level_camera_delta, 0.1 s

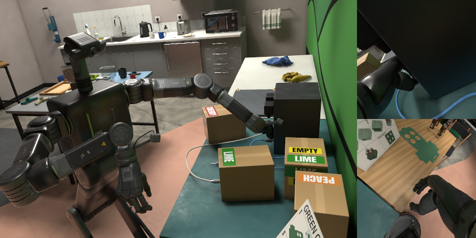R -174 602 750, 21 94 27, -8 30 -95, 32, tips 15 23 124, 24 71 125, 7 70 125, -10 40 66, -21 39 59. L 369 789 1367, 30 94 16, -32 26 -91, 0, tips 11 -50 118, 21 -48 122, 4 -56 124, -10 -43 56, -22 -42 51. Base. Camera 857, -5 42 91, 99 13 0

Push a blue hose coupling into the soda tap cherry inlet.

R501500501500500500499t500500500i500500500m500500500r500500500l500500500 L503506496499501501500t506492496i501504498m501511495r500501501l501501501 B500500500
